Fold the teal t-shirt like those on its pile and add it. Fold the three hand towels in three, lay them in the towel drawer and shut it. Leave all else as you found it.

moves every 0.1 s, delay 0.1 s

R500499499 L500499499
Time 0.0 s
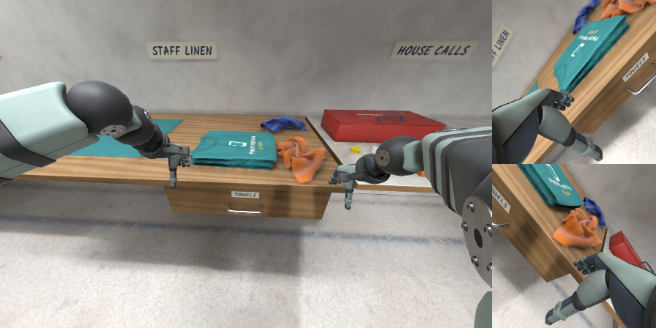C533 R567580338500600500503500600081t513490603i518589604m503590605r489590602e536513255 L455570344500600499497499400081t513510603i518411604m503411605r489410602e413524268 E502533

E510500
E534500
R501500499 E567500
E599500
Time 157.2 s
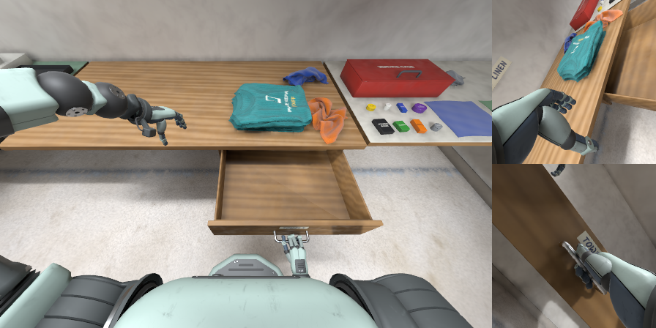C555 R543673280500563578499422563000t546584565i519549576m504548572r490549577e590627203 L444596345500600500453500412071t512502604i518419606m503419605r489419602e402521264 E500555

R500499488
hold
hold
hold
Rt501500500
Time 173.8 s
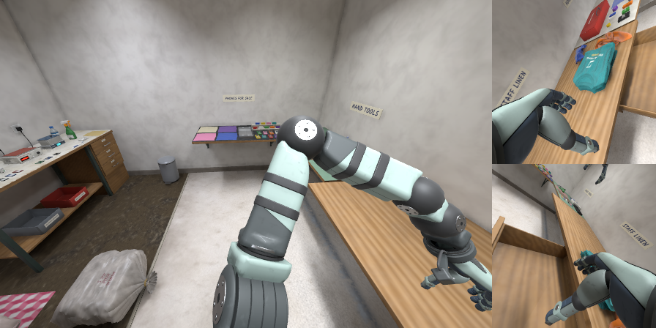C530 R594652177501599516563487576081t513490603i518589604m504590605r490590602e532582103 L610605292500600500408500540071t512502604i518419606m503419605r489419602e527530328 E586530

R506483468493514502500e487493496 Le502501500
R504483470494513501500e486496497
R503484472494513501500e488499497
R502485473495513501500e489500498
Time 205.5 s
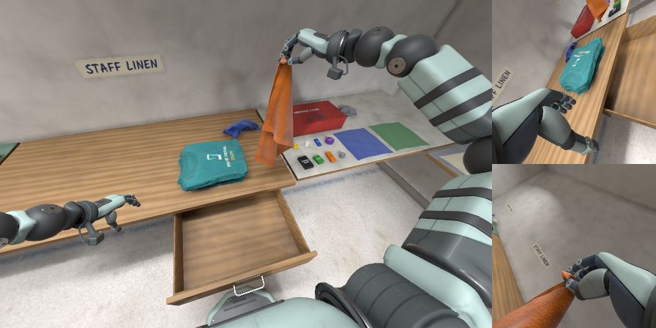C548 R529538382445571544444429544000t515539602i522548605m503548605r490544602e602545293 L408626307500600500478500403071t512502604i518419606m503419605r489419602e384538226 E485548

hold
hold
hold
hold
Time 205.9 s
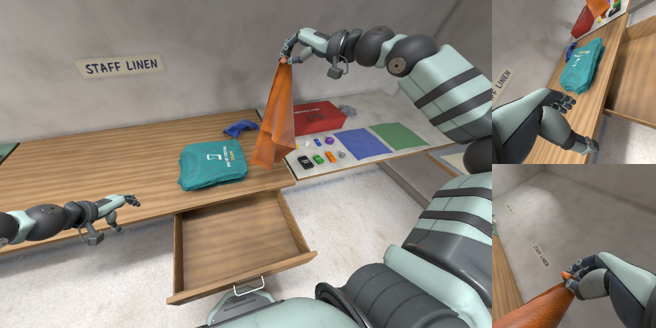C548 R529538382444571544444429544000t515539602i522548605m503548605r490544602e602545293 L408625307500600500478500403071t512502604i518419606m503419605r489419602e384538226 E485548

hold
hold
hold
hold
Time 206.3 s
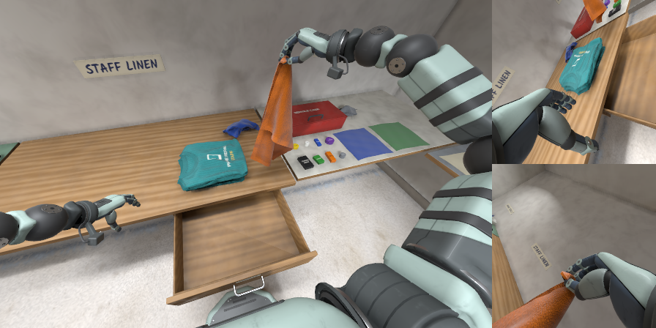C548 R529538382444571544444429544000t515539602i522548605m503548605r490544602e602545293 L408626307500600500478500403071t512502604i518419606m503419605r489419602e384538226 E485548

hold
hold
hold
hold
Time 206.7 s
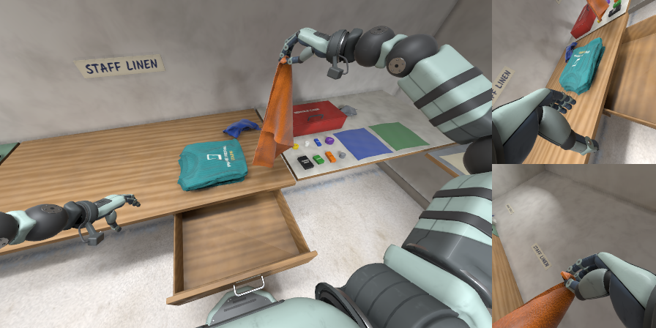C548 R529538382444571544444429544000t515539602i522548605m503548605r490544602e602545293 L408626307500600500478500403071t512502604i518419606m503419605r489419602e384538226 E485548

R496498489500499500500
R491496479
R489495475501498500500
R489496474
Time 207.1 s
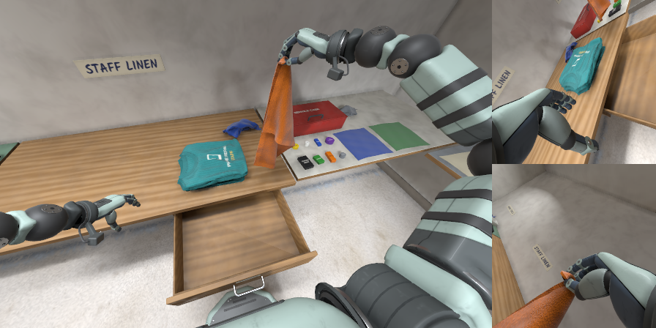C548 R527537378444571543444429543000t515539602i522548605m503548605r490544602e604545291 L408626306500600500478500403071t512502604i518419606m503419605r489419602e384538226 E485548

R490497475500498500500
R490496475500498500500
R489496475500497500500
R489496476
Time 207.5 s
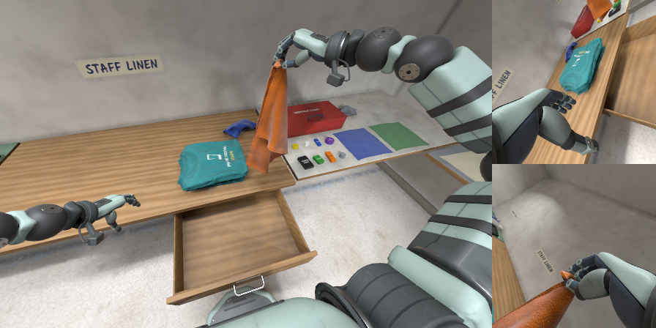C548 R521536366443571542443429541000t515539602i522548605m503548605r490544602e607546287 L408626307500600500478500403071t512502604i518419606m503419605r489419602e384538226 E485548

R489497476500498500500
R489496475500498500500
R490496475500498500500
R491496477500498500500 Le498504500
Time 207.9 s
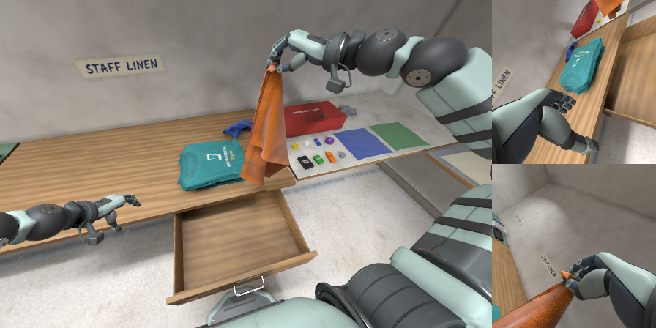C548 R517535356441571540441429539000t515539602i522548605m503548605r490544602e609545285 L408626307500600500478500403071t512502604i518419606m503419605r489419602e384538226 E485548

R494498485 Le493513496
Le489521494
Le488525494
Le490525496
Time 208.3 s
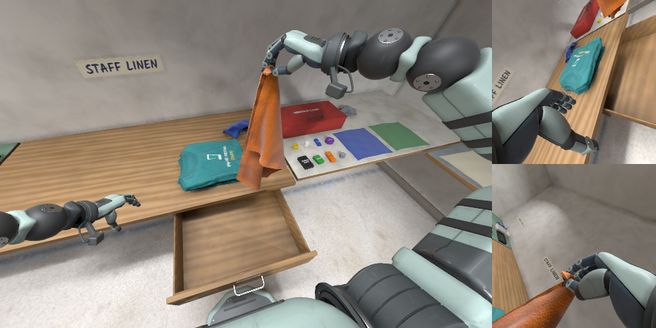C548 R514534352441571539441429539000t515539602i522548605m503548605r490544602e609545284 L408625307500600500478500403071t512502604i518419606m503419605r489419602e381543224 E485548

Le491524495
Le493521497
Le494520498
Le496517500
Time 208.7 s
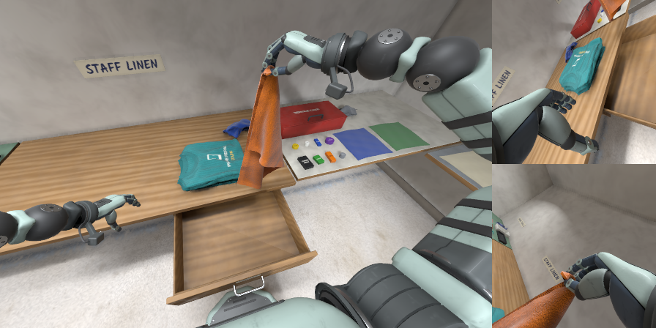C548 R514534352441571539441429539000t515539602i522548605m503548605r490544602e609545284 L408626307500600500477500403071t512502604i518419606m503419605r489419602e378553222 E485548

R499499498 L500499499e496516499
R491499495500499500500 L497496496502502500500
R480498491500498500500 L494494491504504499500
R474498488500498500500 L493493488504505499500
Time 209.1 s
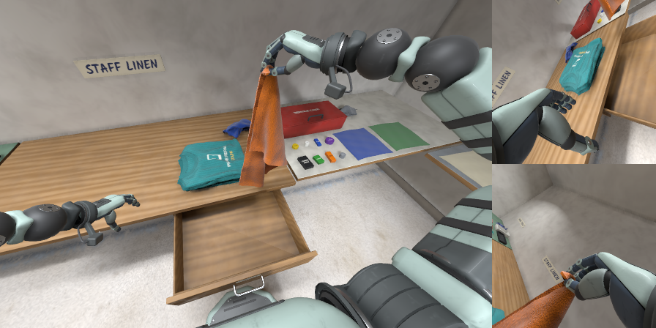C548 R513534351441571538441429538000t515539602i522548605m503548605r490544602e608545284 L407625306500600501477501403071t512502604i518419606m503419605r489419602e375561219 E485548

R473498487500497500500 L493493488504505498500
R474498488 L493492489505505498500
R475498489500498500500e487492510 L494493490505504499500
R476498489501497500500e487493510 L494493489504504499500
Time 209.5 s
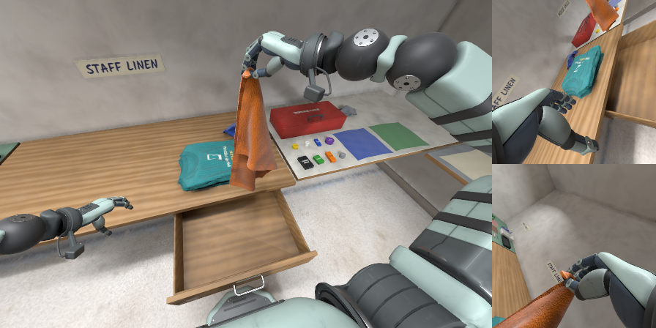C548 R502534347440571536439430537000t515539602i522548605m503548605r490544602e604540287 L404622302503600508470509405071t512502604i518419606m503419605r489419602e375569210 E485548

R476499489 L494492489504505499500
R475498489500498501500 L494492489504505499500
R476497488500497501500 L494493489504504499500
R485498492 L496496493503503499500
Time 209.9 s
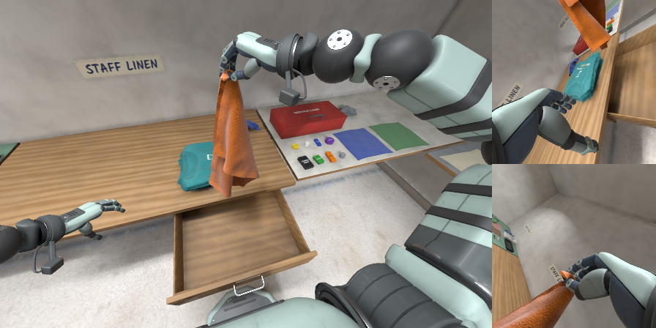C548 R490533342438571534438429534000t515539602i522548605m503548605r490544602e598536291 L401619298506599514463515408071t512502604i518419606m503419605r489419602e377578203 E485548

hold
L501499499
hold
hold
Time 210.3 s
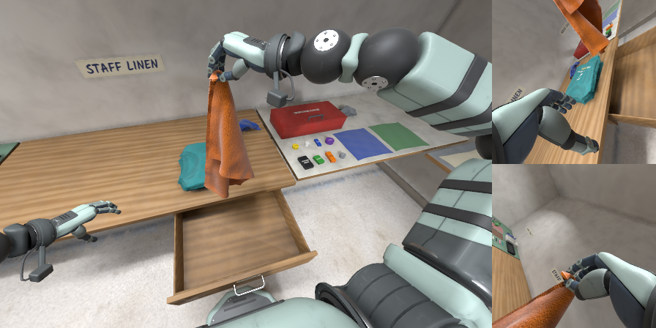C548 R486533341437571533438429533000t515539602i522548605m503548605r490544602e596534292 L400618297507598516461518410071t512502604i518419606m503419605r489419602e377581201 E485548

L501499499
L501499499
hold
hold
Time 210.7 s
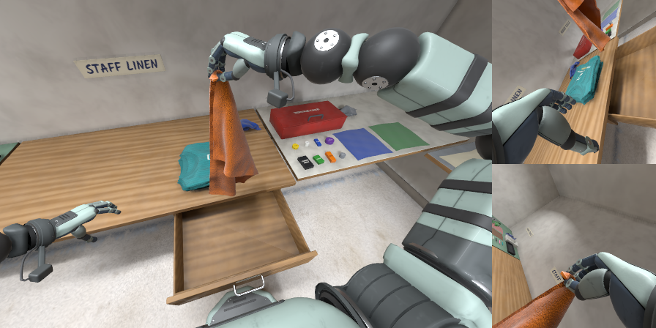C548 R486533341437571533438429533000t515539602i522548605m503548605r490544602e596534292 L400618297507598516461518410071t512502604i518419606m503419605r489419602e377581202 E485548

hold
B500502500
B500507500
B500514500
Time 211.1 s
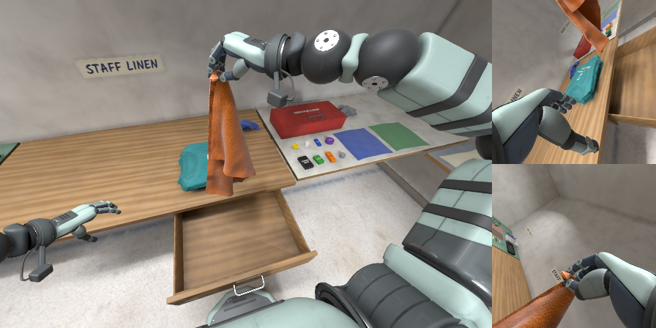C548 R486533341437570533438429533000t515539602i522548605m503548605r490544602e596534292 L400618297507598516461518410071t512502604i518419606m503419605r489419602e377581201 E485548

B500521500
B500529500
B500535500
B500541500
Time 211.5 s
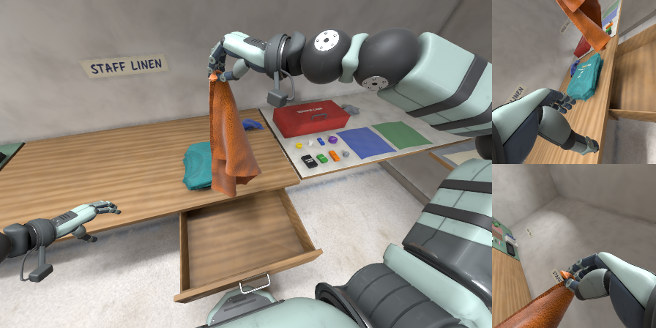C548 R486533341437570533438429533000t515539602i522548605m503548605r490544602e595534291 L400618297507598516461518410071t512502604i518419606m503419605r489419602e376581201 E485548

B500546500
B500551500
B500555500
B500558500
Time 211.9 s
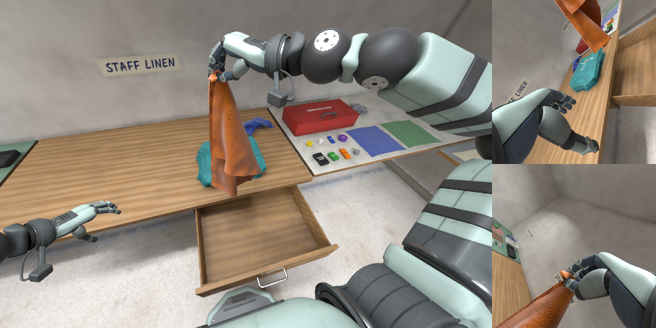C548 R486533341437570533438429533000t515539602i522548605m503548605r490544602e595534292 L400618297507598516461518410071t512502604i518419606m503419605r489419602e377581201 E485548

B500561500
B500563500
L501499499 B500565500
B500565500
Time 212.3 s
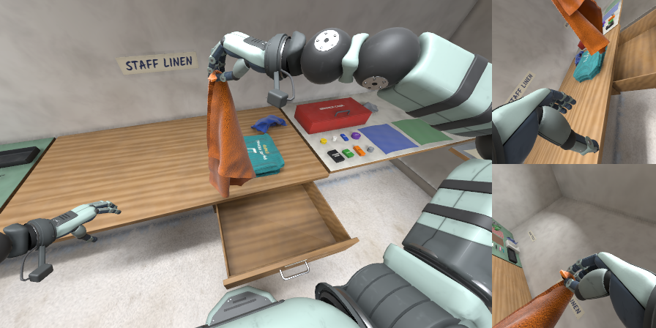C548 R486533341437570533438429533000t515539602i522548605m503548605r490544602e596534292 L400618297507598516461518410071t512502604i518419606m503419605r489419602e377581201 E485548

B500565500
B500564500
B500562500
B500559500
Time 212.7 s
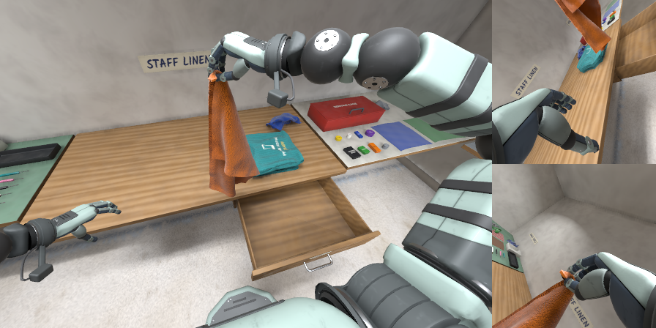C548 R486533341438571533438429533000t515539602i522548605m503548605r490544602e593534291 L400618297507598516461518410071t512502604i518419606m503419605r489419602e375581201 E485548

B500555500
B500551500
B500546500
B500541500
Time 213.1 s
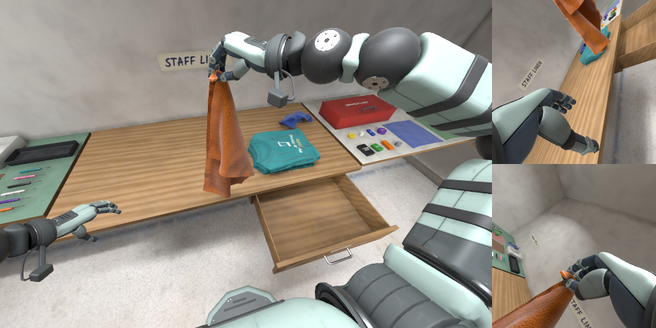C548 R487533341438571533438429533000t515539602i522548605m503548605r490544602e597534292 L401618297507598516461518410071t512502604i518419606m503419605r489419602e378581202 E485548

B500535500
B500529500
B500523500
B500515500
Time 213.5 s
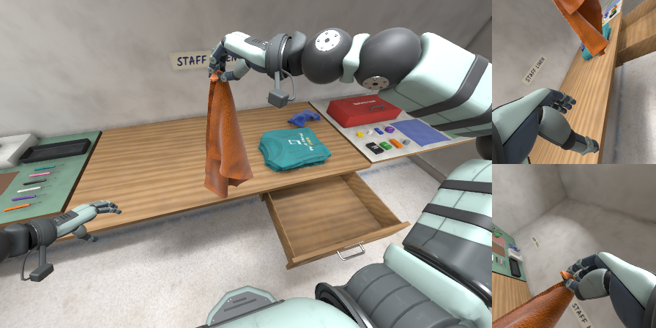C548 R487533341438571533438429533000t515539602i522548605m503548605r490544602e597534292 L401618297507598516461518410071t512502604i518419606m503419605r489419602e378581202 E485548

B500507500
B502504500
B508509500
B517518501
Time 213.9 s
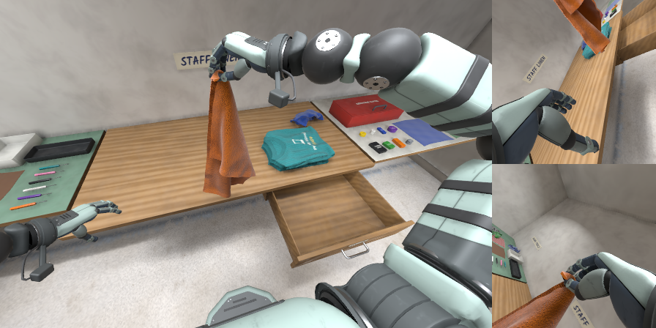C548 R487533341437571533438429533000t515539602i522548605m503548605r490544602e597535292 L401618297507598516461518410071t512502604i518419606m503419605r489419602e378581202 E485548

B526528501
B533536501
B539543501
B542546501
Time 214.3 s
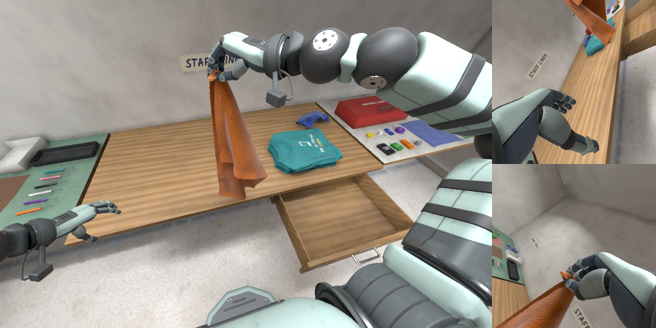C548 R486533341437570533438429533000t515539602i522548605m503548605r490544602e592534294 L399618297507598516461518409071t512502604i518419606m503419605r489419602e373581204 E485548

B543547501
B542545501
B540543501
B535538500
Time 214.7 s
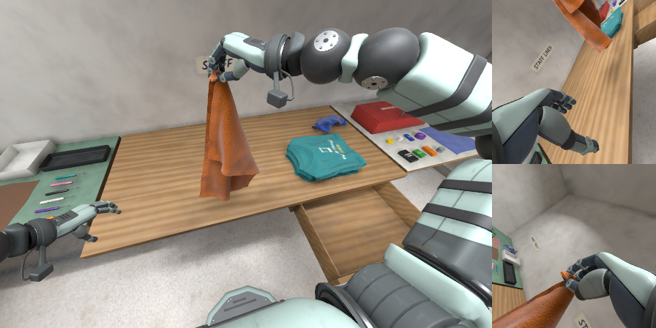C548 R486533341438571533438429533000t515539602i522548605m503548605r490544602e597534292 L400618297507598516461518410071t512502604i518419606m503419605r489419602e378581201 E485548

B528531500
B520523501
B512513501
hold
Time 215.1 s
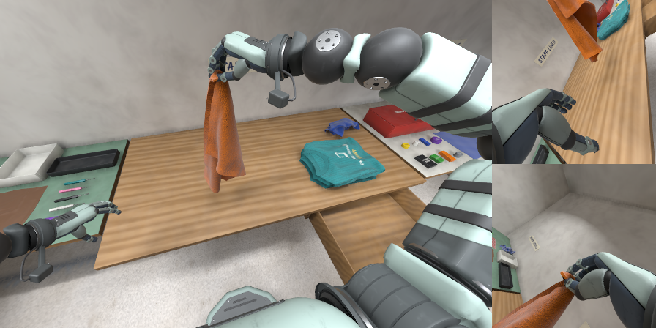C548 R487533340438571533437429533000t515539602i522548605m503548605r490544602e598534291 L401619296507598516461518410071t512502604i518419606m503419605r489419602e379581201 E485548

hold
hold
hold
hold
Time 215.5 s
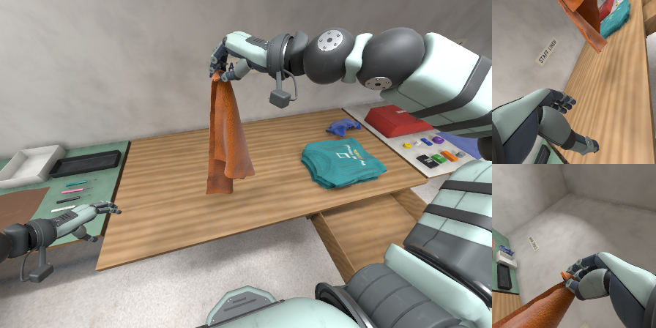C548 R487532340437570534438429533000t515539602i522548605m503548605r490544602e596535292 L400618297507598517461518410071t512502604i518419606m503419605r489419602e377581202 E485548

hold
hold
hold
hold
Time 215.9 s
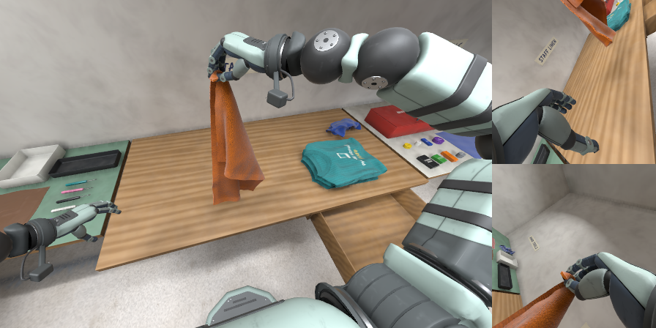C548 R486533341438571533437429533000t515539602i522548605m503548605r490544602e597534292 L400618297507598516461518410071t512502604i518419606m503419605r489419602e378581201 E485548

hold
E502499
E516494
E539485
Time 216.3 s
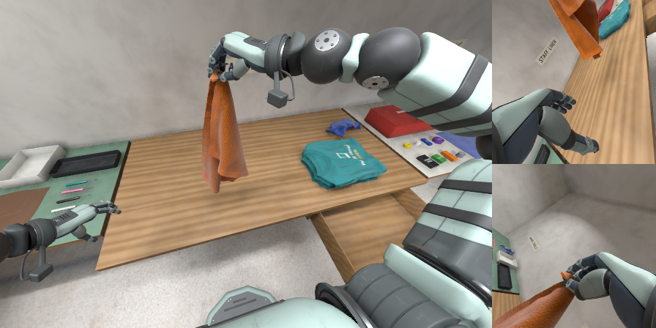C548 R487533341437570534438429533000t515539602i522548605m503548605r490544602e596534292 L400618297507598516461518410071t512502604i518419606m503419605r489419602e377581202 E485548

E558477
E558477
hold
hold
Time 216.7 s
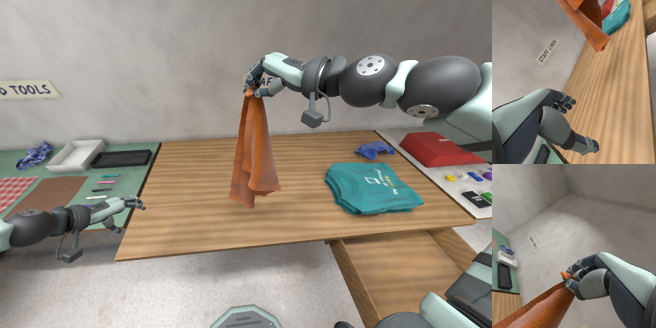C544 R508534340445571545445429544000t515539602i522548605m503548605r490544602e606536271 L415620314510598515445518419071t512502604i518419606m503419605r489419602e374583225 E496544

hold
hold
hold
hold
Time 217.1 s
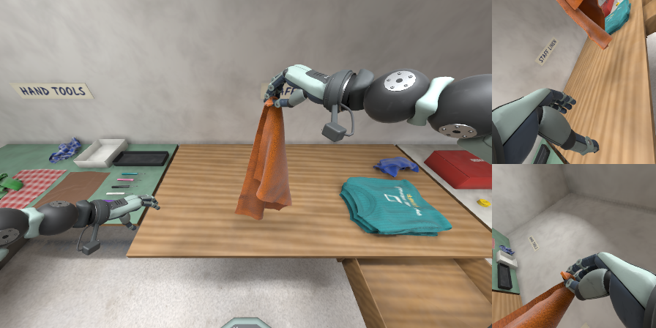C542 R515535339448571548448429548000t515539602i522548605m503548605r490544602e609536264 L421620319511598514439518423071t512502604i518419606m503419605r489419602e374583233 E500542

hold
hold
hold
hold
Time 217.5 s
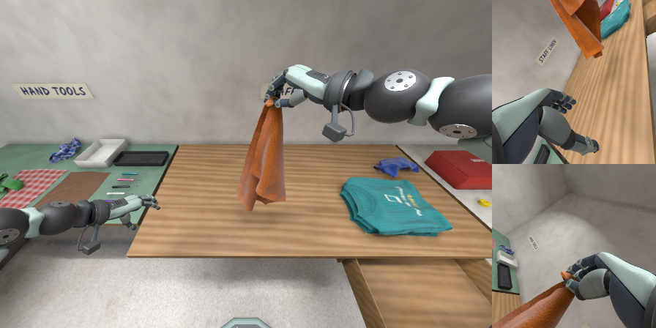C542 R516535339448571548448429548000t515539602i522548605m503548605r490544602e609536264 L421620319511598514439518423071t512502604i518419606m503419605r489419602e374583233 E500542

hold
hold
hold
hold
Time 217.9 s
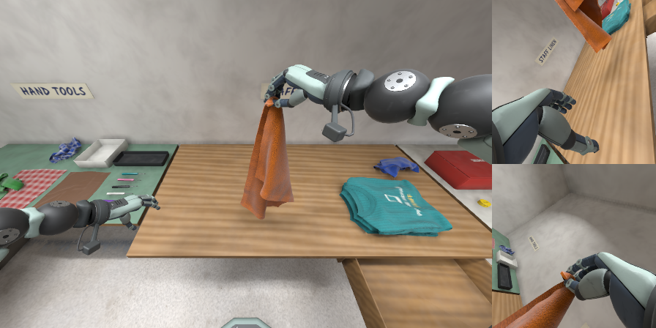C542 R516535339448571548448429548000t515539602i522548605m503548605r490544602e609536264 L421620319511598514439518423071t512502604i518419606m503419605r489419602e374583233 E500542

hold
hold
hold
hold
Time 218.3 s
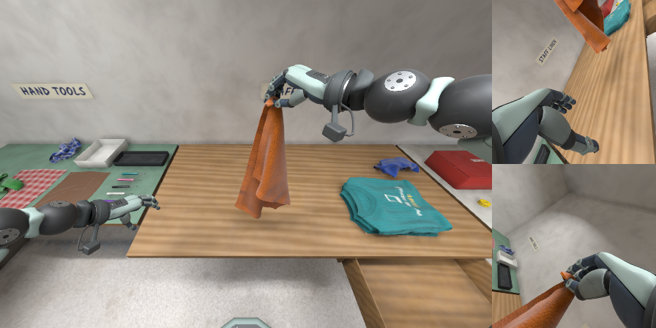C542 R516535339448571548448429548000t515539602i522548605m503548605r490544602e609536264 L421620319511598514439518423071t512502604i518419606m503419605r489419602e374583233 E500542

hold
hold
hold
hold
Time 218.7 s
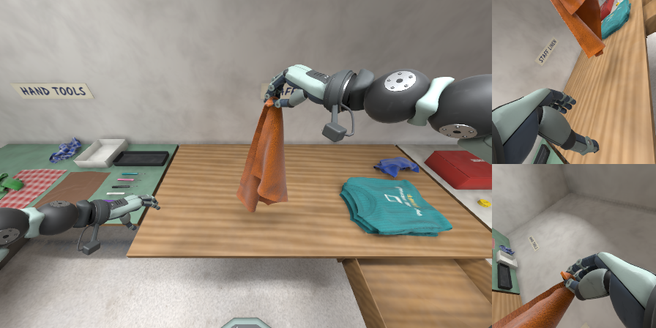C542 R516535339448571548448429548000t515539602i522548605m503548605r490544602e609536264 L421620319511598514439518423071t512502604i518419606m503419605r489419602e374583233 E500542

hold
hold
hold
hold
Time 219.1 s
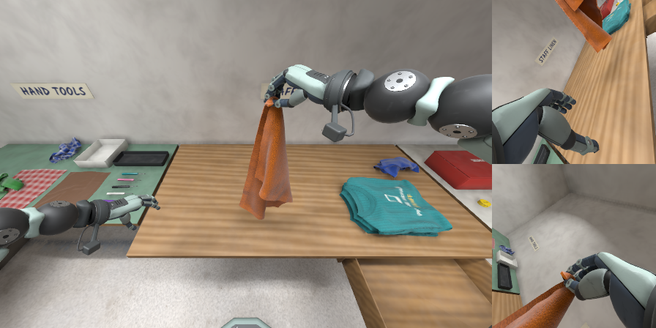C542 R516535339448571548448429548000t515539602i522548605m503548605r490544602e609536264 L421620319511598514439518423071t512502604i518419606m503419605r489419602e374583233 E500542

hold
hold
hold
hold
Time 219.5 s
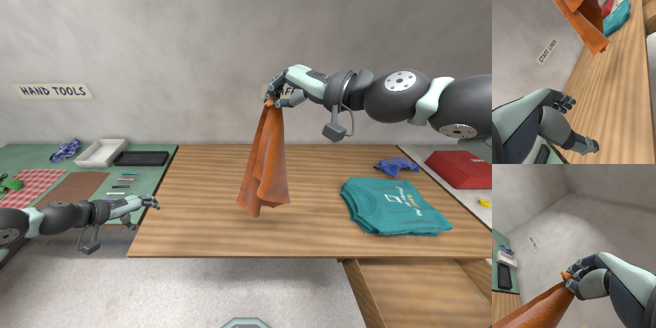C542 R516535339448571548448429548000t515539602i522548605m503548605r490544602e609536264 L421620319511598514439518423071t512502604i518419606m503419605r489419602e374583233 E500542

hold
hold
hold
hold
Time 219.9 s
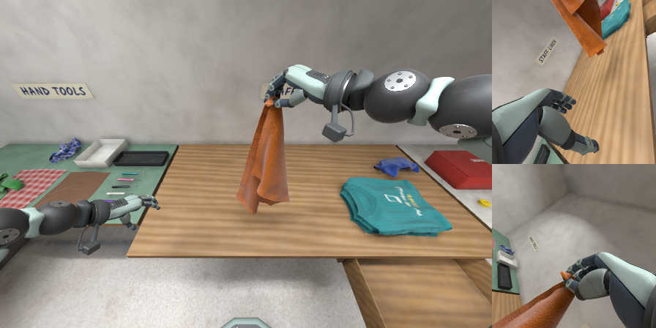C542 R516535339448571548448429548000t515539602i522548605m503548605r490544602e609536264 L421620319511598514439518423071t512502604i518419606m503419605r489419602e374583233 E500542

hold
hold
hold
hold
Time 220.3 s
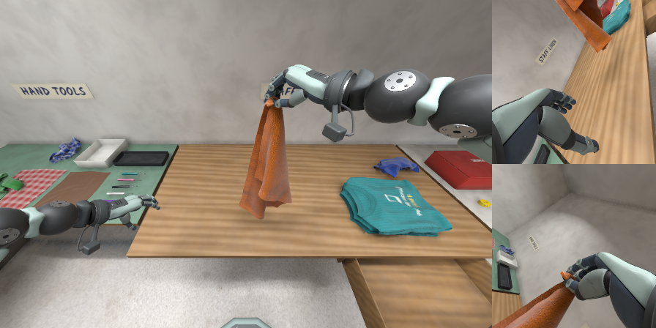C542 R516535339448571548448429548000t515539602i522548605m503548605r490544602e609536264 L421620319511598514439518423071t512502604i518419606m503419605r489419602e374583233 E500542

hold
hold
hold
hold
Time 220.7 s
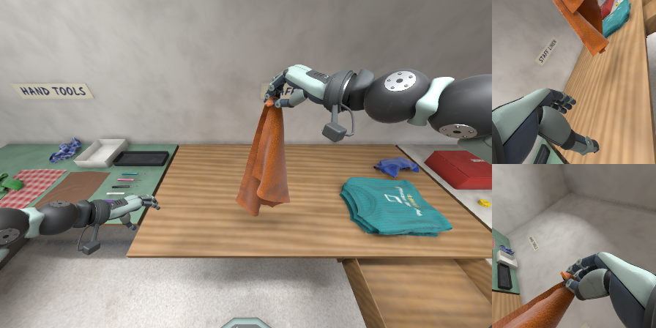C542 R516535339448571548448429548000t515539602i522548605m503548605r490544602e609536264 L421620319511598514439518423071t512502604i518419606m503419605r489419602e374583233 E500542

hold
hold
hold
hold
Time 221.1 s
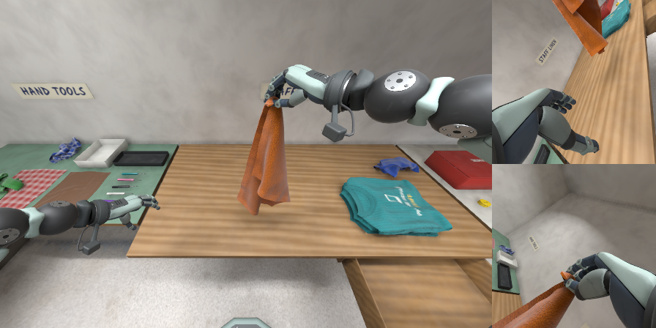C542 R516535339448571548448429548000t515539602i522548605m503548605r490544602e609536264 L421620319511598514439518423071t512502604i518419606m503419605r489419602e374583233 E500542

hold
hold
hold
hold
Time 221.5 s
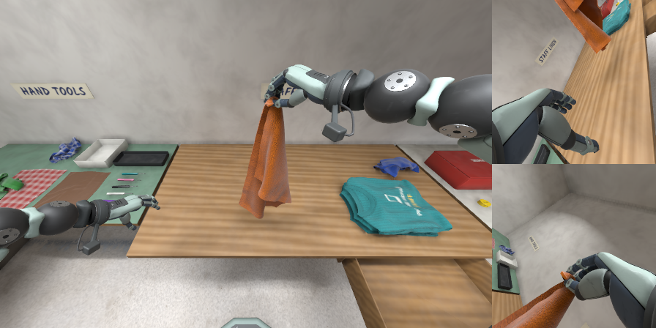C542 R516535339448571548448429548000t515539602i522548605m503548605r490544602e609536264 L421620319511598514439518423071t512502604i518419606m503419605r489419602e374583233 E500542

hold
hold
hold
hold
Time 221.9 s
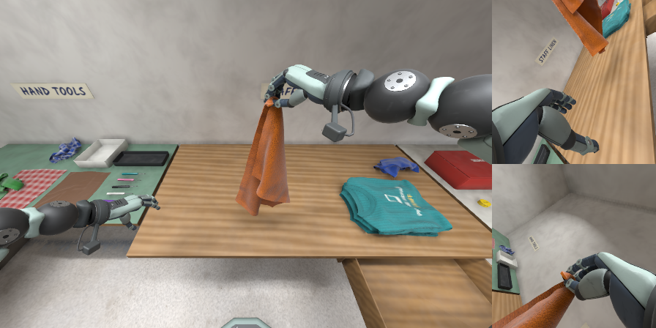C542 R516535339448571548448429548000t515539602i522548605m503548605r490544602e609536264 L421620319511598514439518423071t512502604i518419606m503419605r489419602e374583233 E500542

hold
hold
hold
hold
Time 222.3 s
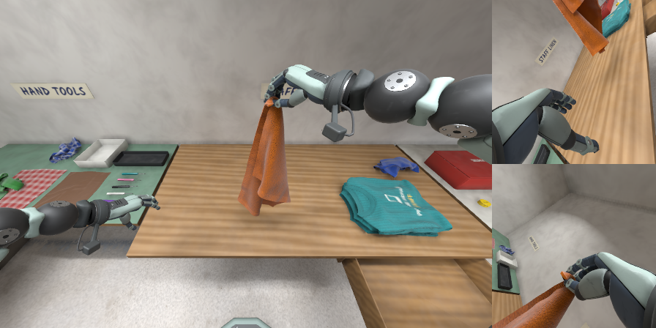C542 R516535339448571548448429548000t515539602i522548605m503548605r490544602e609536264 L421620319511598514439518423071t512502604i518419606m503419605r489419602e374583233 E500542

hold
hold
hold
hold
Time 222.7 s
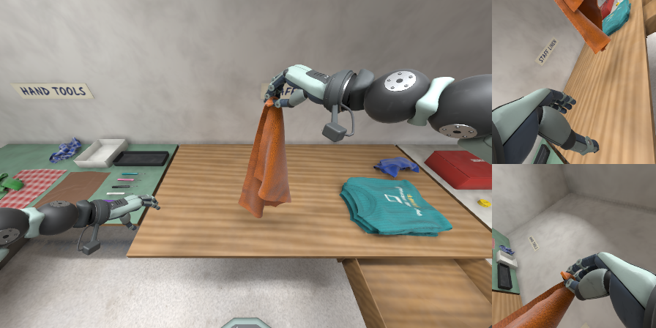C542 R516535339448571548448429548000t515539602i522548605m503548605r490544602e609536264 L421620319511598514439518423071t512502604i518419606m503419605r489419602e374583233 E500542

hold
hold
hold
hold
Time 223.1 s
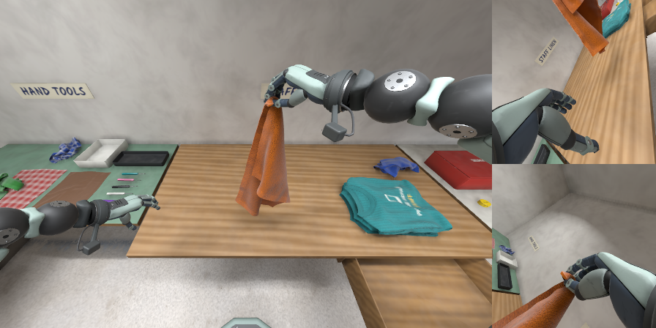C542 R516535339448571548448429548000t515539602i522548605m503548605r490544602e609536264 L421620319511598514439518423071t512502604i518419606m503419605r489419602e374583233 E500542

hold
hold
hold
hold
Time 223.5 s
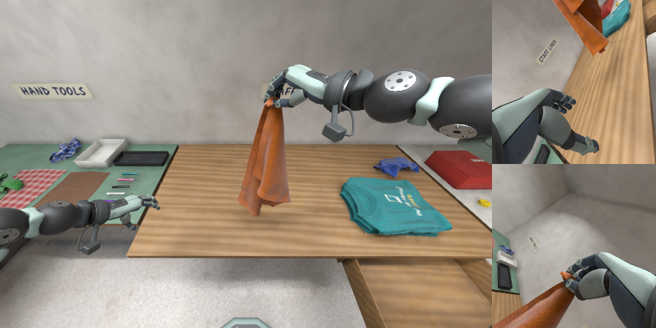C542 R516535339448571548448429548000t515539602i522548605m503548605r490544602e609536264 L421620319511598514439518423071t512502604i518419606m503419605r489419602e374583233 E500542

hold
hold
hold
hold
